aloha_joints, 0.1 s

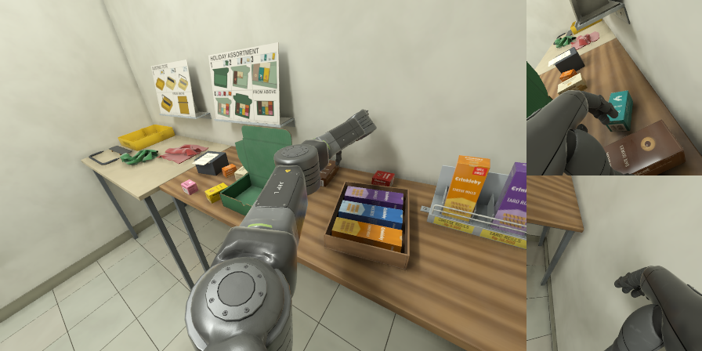R joints 130 79 -53 139 -66 111 -116, 263 -283 291, 0 0 -100, 100 0 0, 96, tips 15 -12 123, 21 106 124, 4 106 125, -13 107 122, -28 104 102. L joints 95 66 -83 35 37 -88 108, 411 828 84, 7 30 -95, 68 -71 -17, 76, tips 15 -1 124, 24 -92 126, 6 -91 125, -10 -40 66, -21 -39 60. Torso joints 186. Base. Head 80 28. Camera 90 91 494, 8 87 -49, 97 -18 -16
[1.651, 1.149, -1.445, 0.617, 0.651, -1.540, 1.882, 0.79, 0.015, -0.001, 0.124, 0.024, -0.092, 0.126, 0.006, -0.091, 0.125, -0.010, -0.040, 0.066, -0.021, -0.039, 0.060, 2.272, 1.375, -0.924, 2.418, -1.156, 1.939, -2.026, 1.00, 0.015, -0.012, 0.123, 0.021, 0.106, 0.124, 0.004, 0.106, 0.125, -0.013, 0.107, 0.122, -0.028, 0.104, 0.102, 0.186, 0.000, 0.000, 0.000, 1.391, 0.493]

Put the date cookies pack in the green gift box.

[1.616, 1.144, -1.440, 0.608, 0.664, -1.519, 1.901, 0.79, 0.015, -0.002, 0.124, 0.024, -0.092, 0.126, 0.006, -0.091, 0.125, -0.011, -0.040, 0.066, -0.021, -0.039, 0.059, 2.272, 1.374, -0.924, 2.418, -1.157, 1.939, -2.025, 1.00, 0.015, -0.012, 0.123, 0.021, 0.106, 0.124, 0.004, 0.106, 0.125, -0.013, 0.107, 0.122, -0.028, 0.104, 0.102, 0.186, 0.000, 0.000, 0.000, 1.388, 0.493]
